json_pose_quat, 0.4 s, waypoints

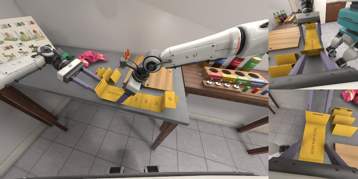R 463 61 19, 14 51 -85, 97 -26 0, 99. L 496 188 54, -21 -79 -58, -97 26 0, 60. Base. Head -1 47. Camera 149 -2 399, 68 -1 -74, -2 -100 0
{"right": {"position": [0.463, 0.061, 0.019], "rotation": [0.168, -0.763, -0.584, -0.219], "gripper": 0.099}, "left": {"position": [0.496, 0.188, 0.054], "rotation": [0.366, 0.540, -0.705, 0.280], "gripper": 0.060}, "base": [0.000, 0.000, 0.000], "head": [-0.020, 0.827]}

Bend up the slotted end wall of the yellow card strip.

{"right": {"position": [0.463, 0.061, 0.017], "gripper": 0.096}, "left": {"position": [0.490, 0.166, 0.055], "gripper": 0.100}, "head": [-0.018, 0.826]}
